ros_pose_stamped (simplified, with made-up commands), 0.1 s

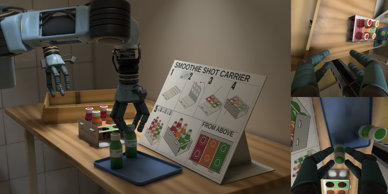R 413 -209 96, -1 0 -100, -100 -1 1, 25, tips 19 -21 131, 19 20 131, -19 20 131, -19 -20 131. L 355 230 145, 1 -47 -88, 1 -88 47, 47, tips 19 31 131, 19 -32 131, -19 -31 132, -19 31 131. Base. Camera -201 -1397 471, 48 85 -21, 87 -49 -3
right_pose: {position: {x: 0.4134, y: -0.2093, z: 0.0957}, orientation: {x: 0.711, y: -0.704, z: -0.001, w: 0.004}}
right_gripper: {position: 0.0250}
right_thumb: {thumb_x: 0.0188, thumb_y: -0.0208, thumb_z: 0.1310}
right_index: {index_x: 0.0186, index_y: 0.0204, index_z: 0.1307}
right_middle: {middle_x: -0.0186, middle_y: 0.0205, middle_z: 0.1313}
right_ring: {ring_x: -0.0186, ring_y: -0.0203, ring_z: 0.1306}
left_pose: {position: {x: 0.3545, y: 0.2301, z: 0.1451}, orientation: {x: 0.970, y: 0.007, z: 0.002, w: 0.243}}
left_gripper: {position: 0.0469}
left_thumb: {thumb_x: 0.0189, thumb_y: 0.0314, thumb_z: 0.1313}
left_index: {index_x: 0.0186, index_y: -0.0316, index_z: 0.1312}
left_middle: {middle_x: -0.0186, middle_y: -0.0312, middle_z: 0.1315}
left_ring: {ring_x: -0.0186, ring_y: 0.0308, ring_z: 0.1312}
base: {forward: 0.0000, left: 0.0000, turn_left: 0.000}

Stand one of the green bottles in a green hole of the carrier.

right_pose: {position: {x: 0.4135, y: -0.2096, z: 0.0759}, orientation: {x: 0.711, y: -0.703, z: 0.000, w: 0.003}}
right_gripper: {position: 0.0256}
right_thumb: {thumb_x: 0.0188, thumb_y: -0.0210, thumb_z: 0.1311}
right_index: {index_x: 0.0186, index_y: 0.0209, index_z: 0.1306}
right_middle: {middle_x: -0.0186, middle_y: 0.0201, middle_z: 0.1307}
right_ring: {ring_x: -0.0186, ring_y: -0.0206, ring_z: 0.1306}
left_pose: {position: {x: 0.3543, y: 0.2299, z: 0.1451}, orientation: {x: 0.970, y: 0.006, z: 0.002, w: 0.243}}
left_index: {index_x: 0.0186, index_y: -0.0313, index_z: 0.1312}
left_middle: {middle_x: -0.0186, middle_y: -0.0317, middle_z: 0.1314}
left_ring: {ring_x: -0.0186, ring_y: 0.0311, ring_z: 0.1313}
